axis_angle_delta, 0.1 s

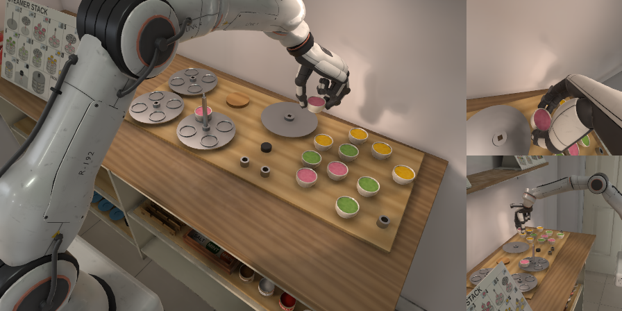R 826 -126 978, 2 0 -100, 64 -77 1, 46, tips 21 32 177, 34 99 178, 9 99 178, -14 58 81, -31 59 74. Base. Camera 55 -348 1514, 60 39 -70, 55 -83 1

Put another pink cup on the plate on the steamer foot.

position: -3.1 4.1 1.6; rotation: -0.02 0.10 -0.99 7.5; gripper: 3.1; thumb: 0.1 1.6 -0.3; index: -0.1 -0.9 -0.2; middle: 0.0 -0.6 -0.2; ring: 0.0 0.2 -0.2; little: 0.0 0.0 -0.1
base: 0.0 0.0 0.0
